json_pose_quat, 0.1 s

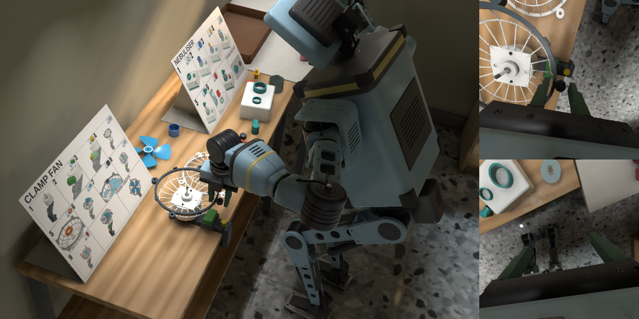R 291 -221 225, 0 0 -100, 0 -100 0, 110. L 261 499 124, 1 0 -100, -98 -18 -1, 35. Base. Camera -255 1462 1303, 32 -66 -68, -86 -50 8
{"right": {"position": [0.291, -0.221, 0.225], "rotation": [0.000, -1.000, 0.000, 0.000], "gripper": 0.110}, "left": {"position": [0.261, 0.499, 0.124], "rotation": [0.003, -0.768, 0.640, -0.004], "gripper": 0.035}, "base": [0.000, 0.000, 0.000]}

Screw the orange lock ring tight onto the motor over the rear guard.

{"left": {"position": [0.261, 0.499, 0.130]}}
